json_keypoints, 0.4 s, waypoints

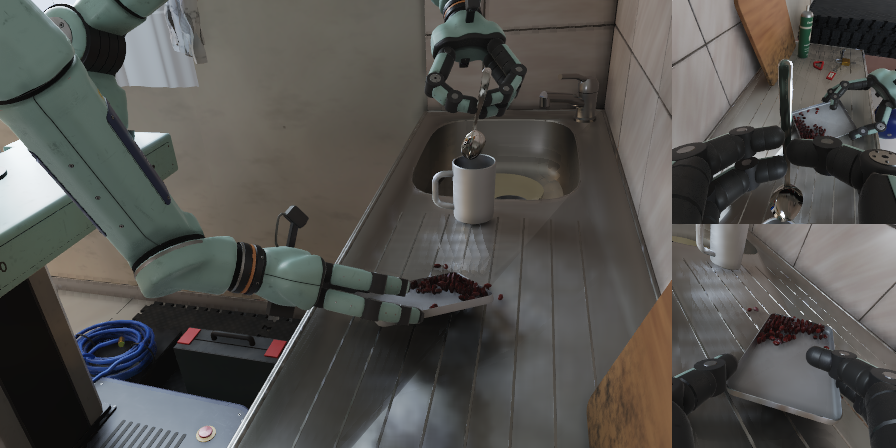R 693 -32 43, 70 53 -47, 70 -63 32, 86, tips 0 -59 176, 15 31 176, -15 67 177. L 795 201 219, 23 -79 -57, -95 -32 6, 0, tips 0 13 159, 15 -9 160, -15 -8 160. Camera 865 -605 469, -32 82 -47, 94 31 -11
{"right": {"points": [608.4, -96.1, 99.8, 655.3, 1.4, 25.7, 729.8, -65.8, 60.1], "thumb": [0.0, -59.3, 176.3], "index": [15.2, 31.4, 175.7], "middle": [-15.2, 67.1, 177.2]}, "left": {"points": [767.1, 294.8, 287.8, 785.4, 197.3, 219.5, 804.3, 203.7, 218.4], "thumb": [0.0, 13.4, 158.8], "index": [15.2, -8.5, 160.4], "middle": [-15.2, -8.0, 159.8]}}

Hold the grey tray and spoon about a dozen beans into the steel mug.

{"right": {"points": [610.6, -101.8, 96.3, 659.9, -3.8, 29.9, 724.5, -63.5, 51.5], "thumb": [0.0, -36.7, 174.4], "index": [15.2, 31.5, 175.6], "middle": [-15.2, 29.0, 175.2]}, "left": {"points": [769.9, 191.3, 299.6, 788.0, 108.9, 213.7, 807.3, 115.8, 213.6], "thumb": [0.0, 9.6, 156.1], "index": [15.2, -7.5, 160.4], "middle": [-15.2, -4.7, 157.6]}}
